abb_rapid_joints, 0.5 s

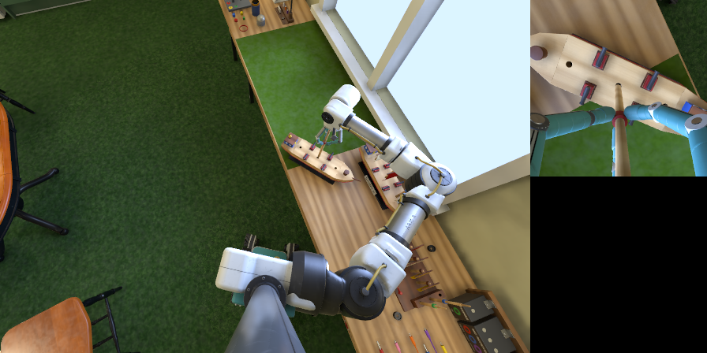R joints 84 36 -89 97 85 -88 -1, 613 -146 245, 0 0 -100, 47 88 0, 11, tips 0 -10 200, 11 7 201, -11 7 201. Torso joints 477. Base. Camera 33 4 1196, 35 8 -93, 21 -98 0
MoveAbsJ [84.3,36.1,-89.2,96.6,84.9,-88.1,-1.2], vmax, fine, tool0;
g_MoveTo 11.4;
Set_thumb [0.0,-10.4,200.3];
Set_index [11.0,6.9,201.0];
Set_middle [-10.7,7.2,200.9];
Set_torso [476.6];
Set_base [0.0,0.0,0.0];

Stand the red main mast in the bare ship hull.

MoveAbsJ [82.1,35.6,-89.9,95.4,82.9,-86.2,-1.7], vmax, fine, tool0;
g_MoveTo 0.0;
Set_thumb [0.0,-1.3,197.5];
Set_index [2.7,0.6,198.0];
Set_middle [-1.8,1.6,197.8];
